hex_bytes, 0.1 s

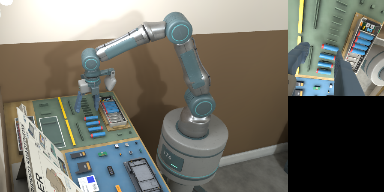R -115 886 1203, 10 99 5, 92 -11 37, 71. Base. Camera 958, 7 55 83, 99 -13 0

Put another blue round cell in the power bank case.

7FB8258937FD8017F2351800800800
